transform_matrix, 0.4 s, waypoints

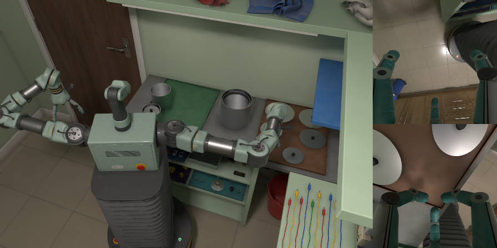R 162 -690 73, 0 1 -100, -91 43 0, 27, tips 0 -22 133, 18 10 132, -19 11 133. L 294 369 211, 0 0 -100, 0 -100 0, 142, tips 0 82 147, 71 -41 147, -71 -41 147. Base. Camera -857 -299 1351, 68 2 -74, 0 -100 -3
right matrix: -0.425 -0.905 0.001 0.162 -0.905 0.425 0.009 -0.690 -0.009 0.003 -1.000 0.073; gripper: 0.027; thumb: 0.000 -0.022 0.133; index: 0.018 0.010 0.132; middle: -0.019 0.011 0.133
left matrix: 1.000 0.003 -0.002 0.294 0.003 -1.000 0.000 0.369 -0.002 0.000 -1.000 0.211; gripper: 0.142; thumb: 0.000 0.082 0.147; index: 0.071 -0.041 0.147; middle: -0.071 -0.041 0.147
base: 0.000 0.000 0.000

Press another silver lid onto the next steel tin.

right matrix: -0.425 -0.905 0.002 0.125 -0.905 0.425 -0.002 -0.824 0.001 -0.002 -1.000 0.041; index: 0.018 0.011 0.132
left matrix: 1.000 0.002 -0.002 0.294 0.002 -1.000 0.001 0.368 -0.002 -0.001 -1.000 0.211
